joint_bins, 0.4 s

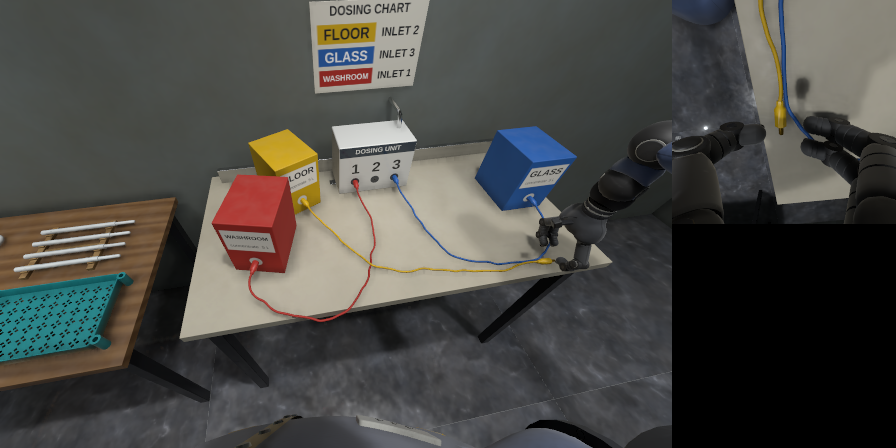R joints 112 79 -125 108 -76 -2 118, 594 -635 42, 1 -3 -100, 100 0 1, 42, tips 0 -33 159, 15 32 160, -15 32 160. Torso joints 674. Base. Head 0 48. Camera 133 -9 688, 66 1 -75, 1 -100 -1

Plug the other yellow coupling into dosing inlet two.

122 136 132 145 154 108 131 71 128 128 128 128 128 128 128 128 128 128 128 128 128 128 128
